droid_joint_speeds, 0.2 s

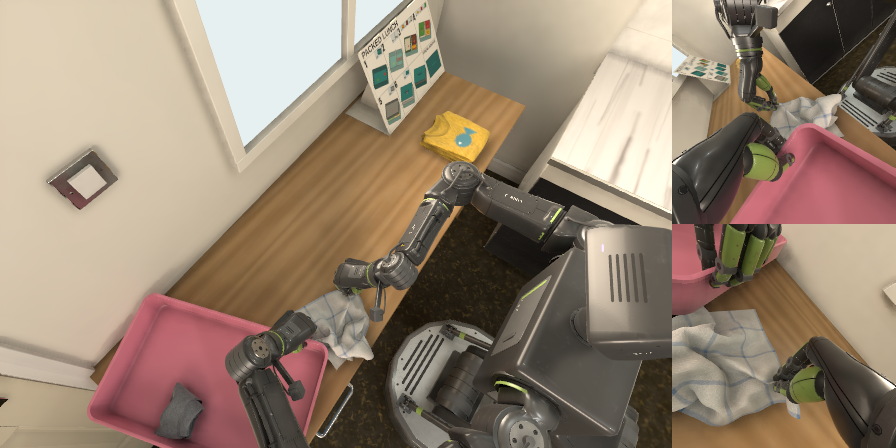R joints 83 6 -88 101 46 -84 79, 450 112 44, 2 0 -100, 95 30 2, 0, tips 15 38 125, 22 49 125, 6 49 126, -13 47 122, -28 49 109. L joints 99 63 -100 88 130 -76 -75, 453 287 86, 0 -1 -100, 7 100 -1, 0, tips 19 -43 123, 19 -56 125, 4 -50 125, -11 -44 119, -27 -51 109. Torso joints 290. Base. Camera 275 387 980, 30 -39 -87, -80 -60 -1

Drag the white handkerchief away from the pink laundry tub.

[0.18, 0.21, 0.14, 0.25, 0.22, -0.12, -0.04, 0.99, 0.000, 0.000, 0.000, 0.000, 0.000, 0.000, 0.000, 0.000, 0.000, 0.000, 0.000, 0.000, 0.000, 0.000, 0.000, 0.00, 0.00, 0.00, 0.00, 0.00, 0.00, 0.00, 1.00, 0.000, 0.000, 0.000, 0.000, 0.000, 0.000, 0.000, 0.000, 0.000, 0.000, 0.000, 0.000, 0.000, 0.000, 0.000, 0.001, 0.000, 0.000, 0.00]
